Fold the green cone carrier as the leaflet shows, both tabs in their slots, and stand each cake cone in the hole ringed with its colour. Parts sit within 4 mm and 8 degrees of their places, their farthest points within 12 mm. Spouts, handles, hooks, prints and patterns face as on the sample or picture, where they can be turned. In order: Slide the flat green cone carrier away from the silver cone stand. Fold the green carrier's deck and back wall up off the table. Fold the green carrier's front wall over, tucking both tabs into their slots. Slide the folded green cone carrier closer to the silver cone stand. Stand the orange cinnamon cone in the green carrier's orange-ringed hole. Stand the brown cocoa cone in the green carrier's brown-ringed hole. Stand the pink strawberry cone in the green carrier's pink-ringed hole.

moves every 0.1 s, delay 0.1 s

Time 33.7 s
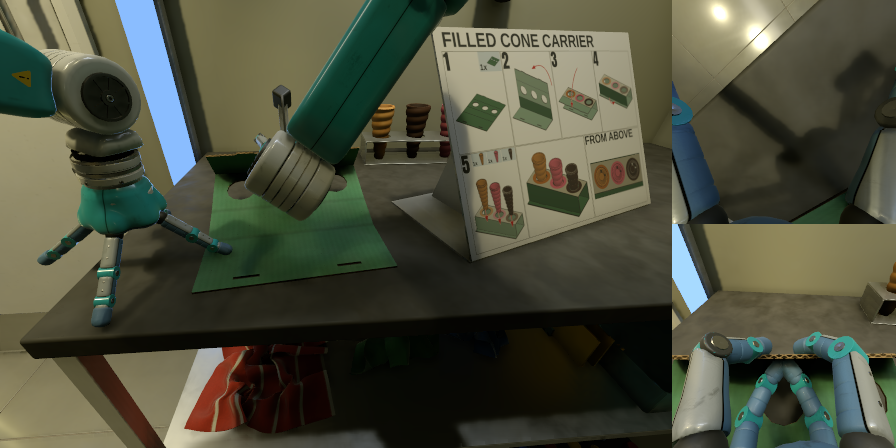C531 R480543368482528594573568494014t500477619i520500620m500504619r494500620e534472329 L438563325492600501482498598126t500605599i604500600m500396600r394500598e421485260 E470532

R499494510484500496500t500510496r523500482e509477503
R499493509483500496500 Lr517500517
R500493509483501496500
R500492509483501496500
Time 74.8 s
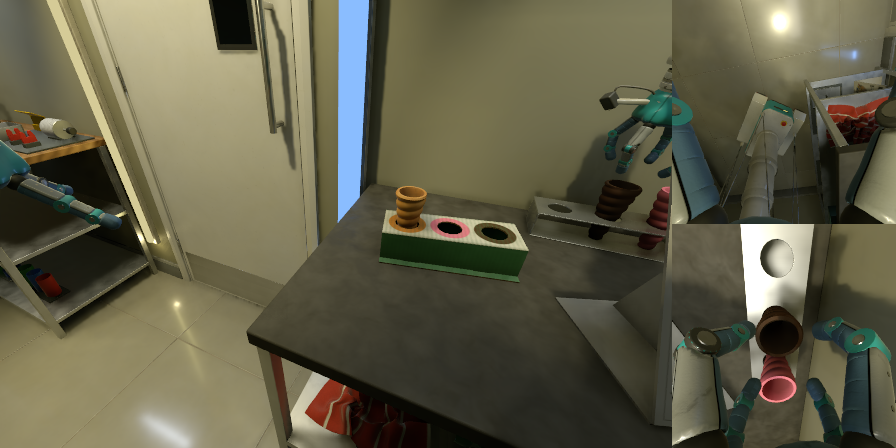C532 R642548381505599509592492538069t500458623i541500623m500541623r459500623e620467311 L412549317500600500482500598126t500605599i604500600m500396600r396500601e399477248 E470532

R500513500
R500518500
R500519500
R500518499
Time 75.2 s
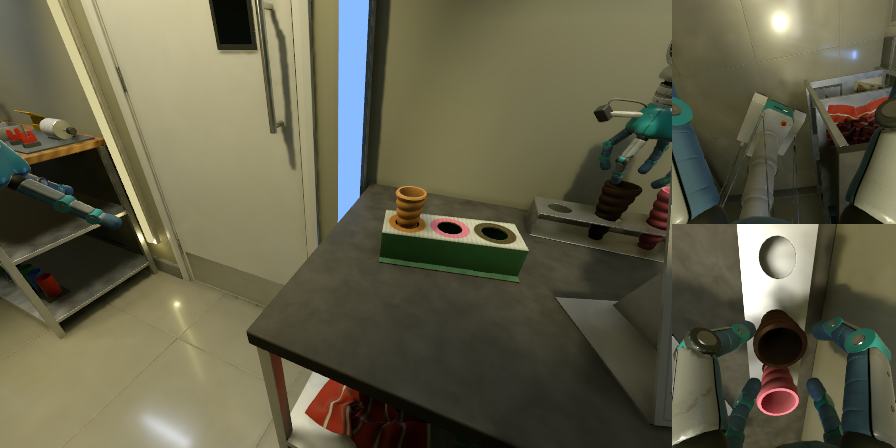C532 R642555381505599509592492538069t500458623i541500623m500541623r459500623e619472313 L412549317500600500482500598126t500605599i604500600m500396600r396500601e399477248 E470532

R500518499
R500516499
R501512499
R500506499
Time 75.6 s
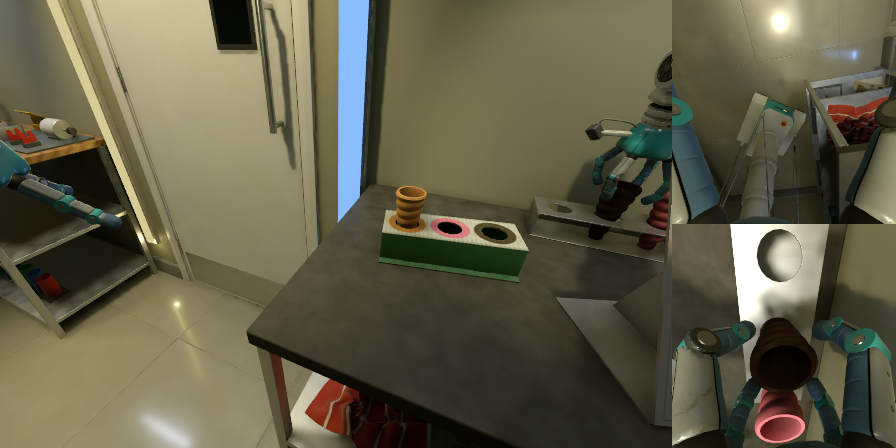C532 R642563380505599509592492538069t500458623i541500623m500541623r459500623e617478314 L412549317500600500482500598126t500605599i604500600m500396600r396500601e399477248 E470532

hold
hold
Rt500504500i496500500m500496500r504500500
Rt500505500i495500500m500495500r505500500
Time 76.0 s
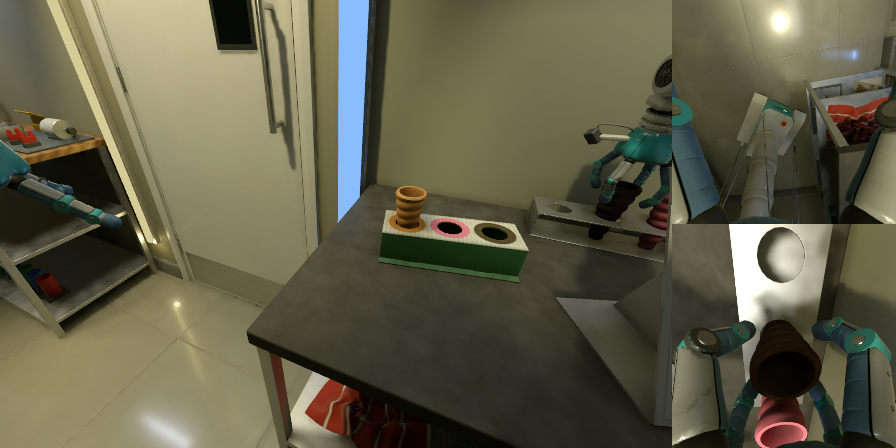C532 R642563380505599509592492538069t500458623i541500623m500541623r459500623e617478314 L412549317500600500482500598126t500605599i604500600m500396600r396500601e399477248 E470532

Rt500506500i495500500m500495500r505500500
Rt500506500i495500500m500495500r505500500
Rt500506500i495500500m500495500r505500500
Rt500506500i495500500m500495500r505500500
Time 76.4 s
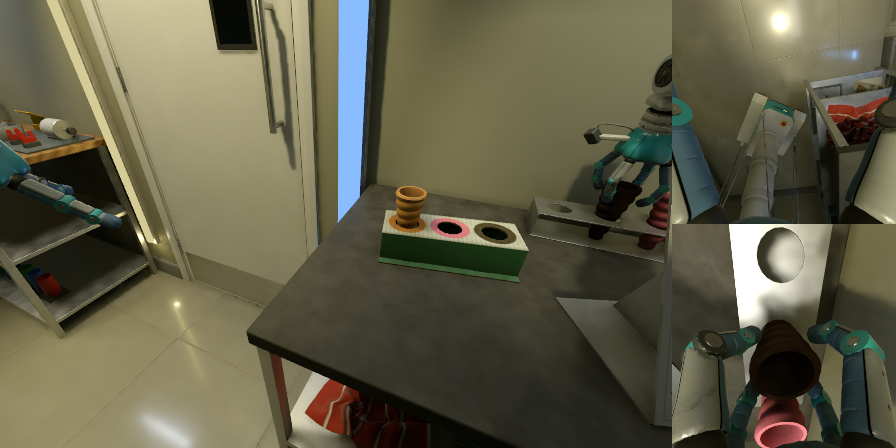C532 R642563380505599509592492538055t500467624i535500623m500535623r465500623e617478314 L412549317500600500482500598126t500605599i604500600m500396600r396500601e399477248 E470532

Rt500506500i495500500m500495500r505500500
Rt500506500i495500500m500495500r505500500
Rt500501500i499500500m500499500r505500500
Rt500504499i496500499m500495499r504500499
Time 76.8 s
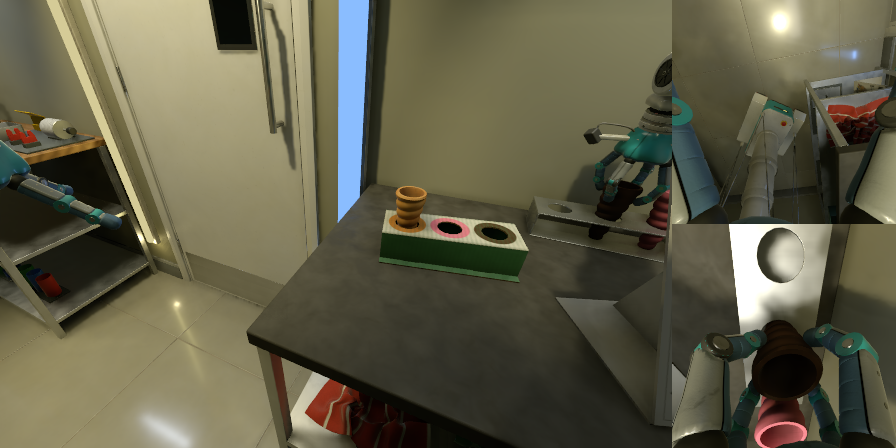C532 R642563381505599509592492538049t500470624i532500624m500533624r469500624e617478314 L412549317500600500482500598126t500605599i604500600m500396600r396500601e399477248 E470532

R501498500t500507498i492500498m500491498r507500498
R501490500
R500479499
R500466498t500506498
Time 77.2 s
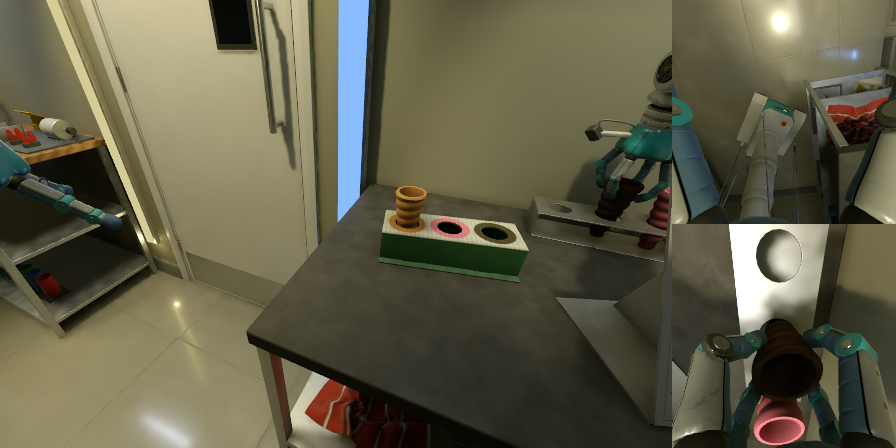C532 R642559381505599509592492538048t500471624i531500623m500532624r469500623e618475313 L412549317500600500482500598126t500605599i604500600m500396600r396500601e399477248 E470532

R498457498500499500500
R491455497
R480459494500498500500
R468472490500497500500
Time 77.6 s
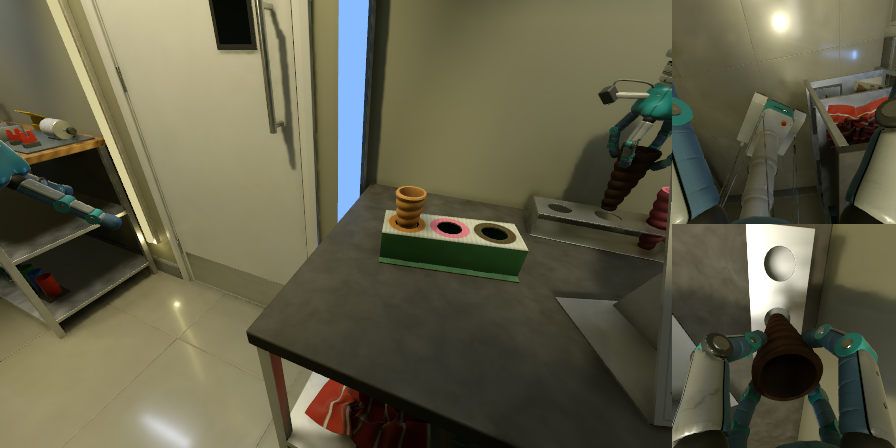C532 R637541379505599509591491540048t500471624i531500623m500532624r469500623e622461308 L412549317500600500482500598126t500605599i604500600m500396600r396500601e399477248 E470532

R458486488500497500500
R454495487500497500500
R452498487500497500500
R451498487500497500500
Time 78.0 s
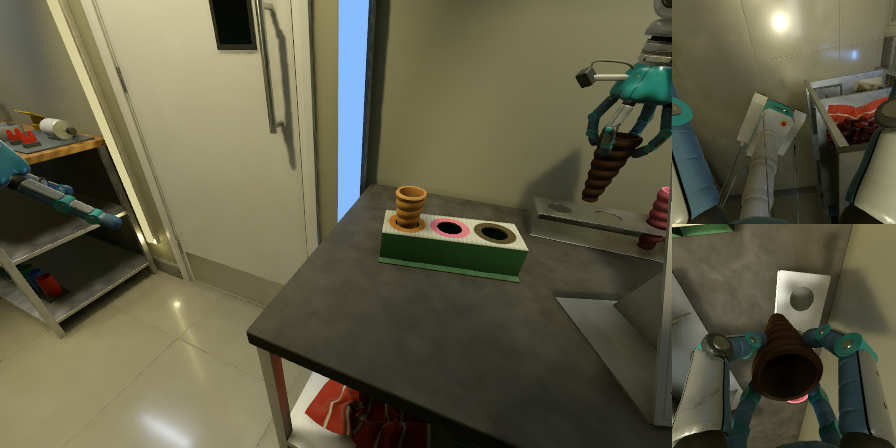C532 R621538375505599510590491544048t500471624i531500623m500532624r469500623e625456304 L412549317500600500482500598126t500605599i604500600m500396600r396500601e399477248 E470532

R452499486500497500500e497494502
R453499487500497501500
R452498487500497501500
R453499486499497500500
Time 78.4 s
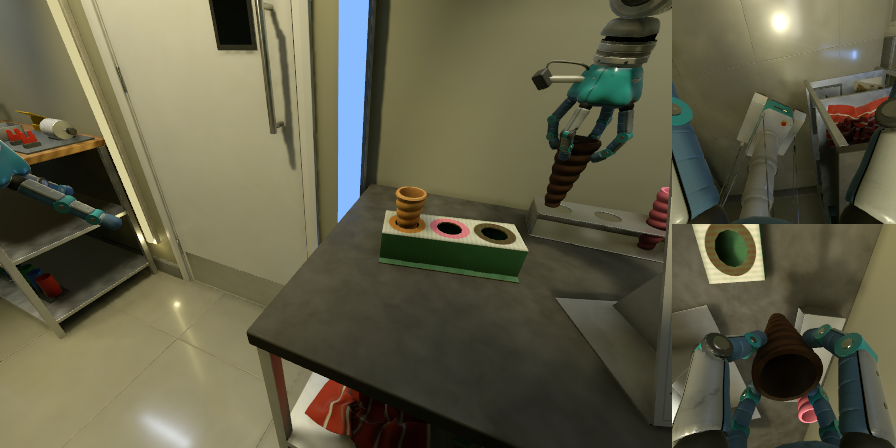C532 R597538369505599510587491548048t500471624i531500623m500532624r469500623e624454304 L412549317500600500482500598126t500605599i604500600m500396600r396500601e399477248 E470532

R453499487499497500500
R456502488500497501500
R462505489500497501500
R478510493
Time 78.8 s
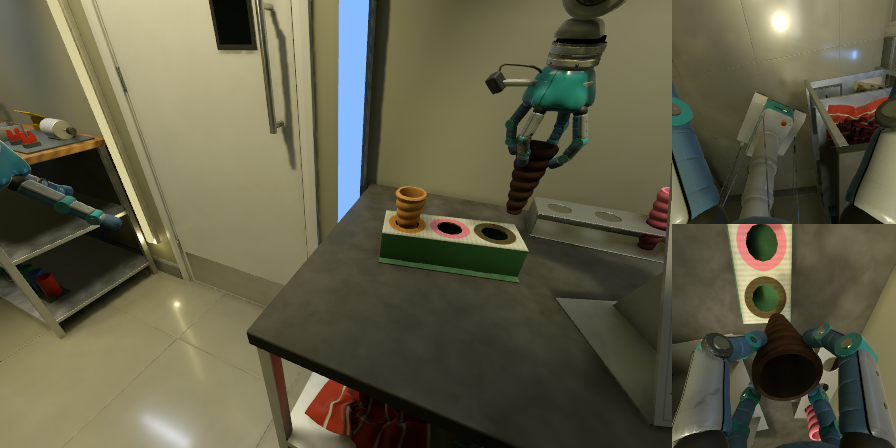C532 R577539363504599510585492552048t500471624i531500623m500532624r469500623e620456309 L412549317500600500482500598126t500605599i604500600m500396600r396500601e399477248 E470532

R492513497
R500509499
R501502499
hold
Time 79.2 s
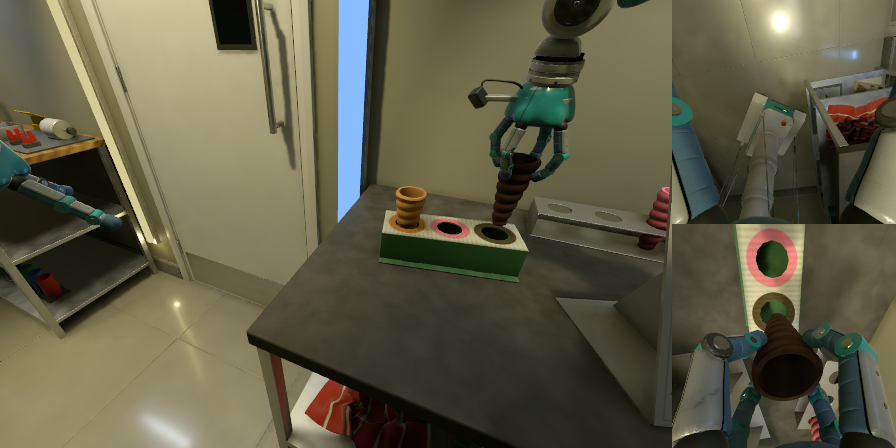C532 R575544363504599509585492553048t500471624i531500623m500532624r469500623e618457311 L412549317500600500482500598126t500605599i604500600m500396600r396500601e399477248 E470532

hold
R500506499
R499514499501500500500
R498521499
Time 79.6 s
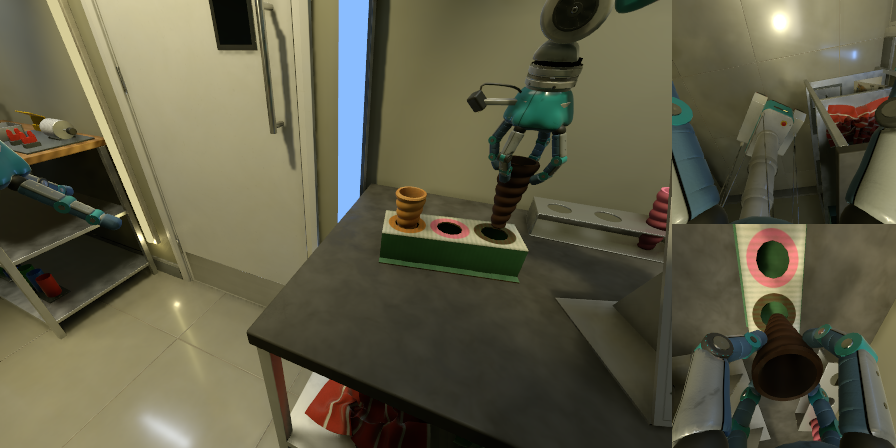C532 R575547363504599510585492552048t500471624i531500623m500532624r469500623e618458312 L412549317500600500482500598126t500605599i604500600m500396600r396500601e399477248 E470532

R498525499
R499526500
R500524500e491509509
R500519499
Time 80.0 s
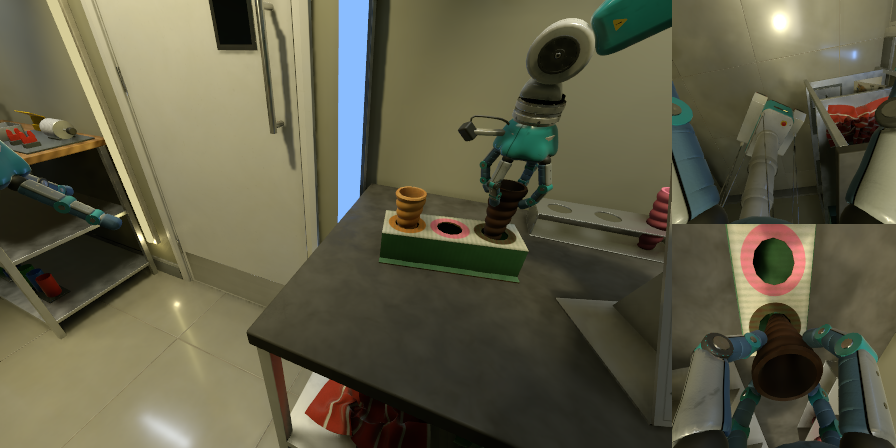C532 R574559363504599510585492552048t500471624i531500623m500532624r469500623e614463316 L412549317500600500482500598126t500605599i604500600m500396600r396500601e399477248 E470532

R500512499
R501507499500500499500
R501505499t500504498i495500498m500494498r505500498
Rt500502500i498500500m500498500r502500500
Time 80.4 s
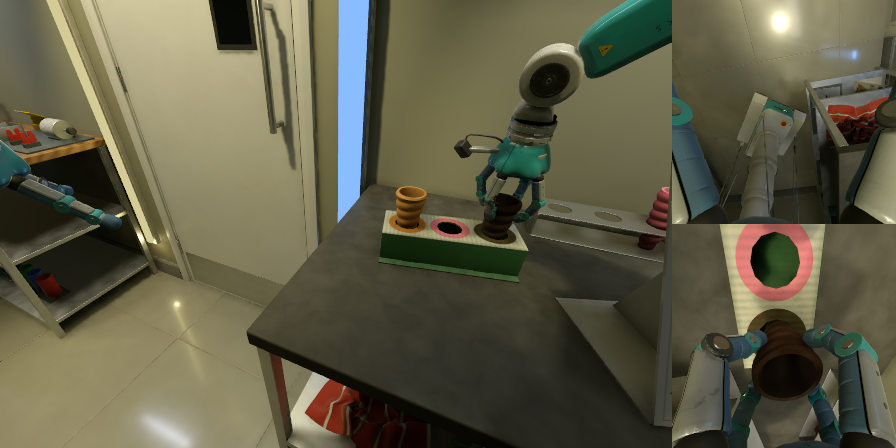C532 R574563363504599510585491552048t500470624i531500623m500532624r469500623e613465317 L412549317500600500482500598126t500605599i604500600m500396600r396500601e399477248 E470532

Rt500499500i501500500m500501500r499500500
Rt500498500i502500500m500502500r498500500
Rt500497500i503500500m500503500r497500500
Rt500496500i504500500m500504500r495500500
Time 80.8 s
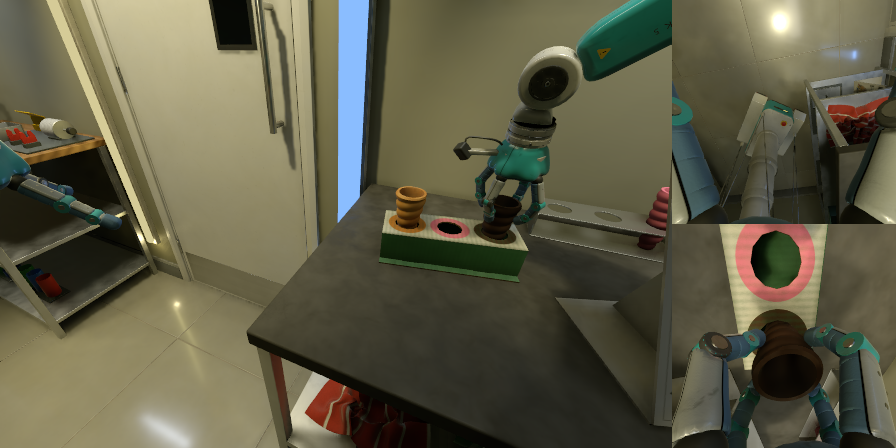C532 R574563363504599510585491552052t500468624i533500623m500534624r467500623e613465317 L412549317500600500482500598126t500605599i604500600m500396600r396500601e399477248 E470532

Rt500489500i510500500m500510500r490500500
Ri508500500m500507500r492500500
Rt500494500i505500500
hold
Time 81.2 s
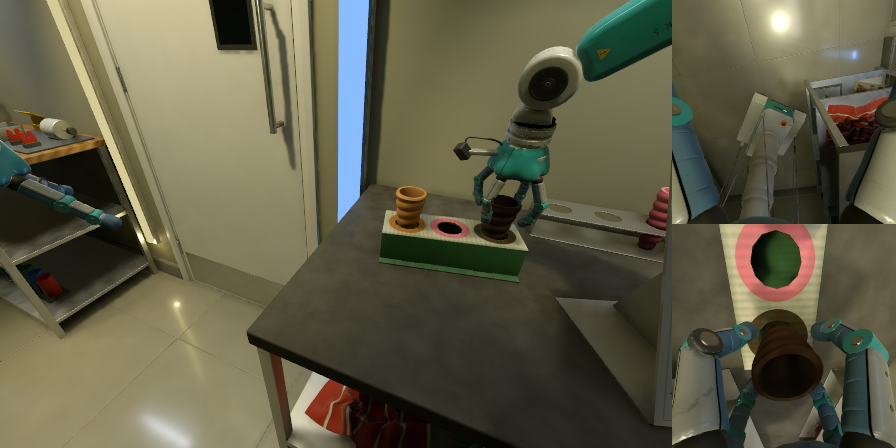C532 R574563363504599510585491552070t500458624i541500623m500542624r459500623e613465317 L412549317500600500482500598126t500605599i604500600m500396600r396500601e399477248 E470532

R500497499
R500489499
R502478500
R507466500501501500500
R515460500501502500500
